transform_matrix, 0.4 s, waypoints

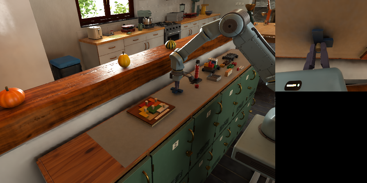R 596 45 39, 0 1 -100, -27 96 1, 14. Camera 55 873 541, 65 -60 -47, -70 -71 -6
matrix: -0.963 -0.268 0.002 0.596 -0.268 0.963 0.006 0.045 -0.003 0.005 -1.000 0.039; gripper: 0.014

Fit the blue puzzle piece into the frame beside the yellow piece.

matrix: -1.000 -0.008 0.006 0.588 -0.008 1.000 0.005 0.095 -0.006 0.005 -1.000 0.089; gripper: 0.010
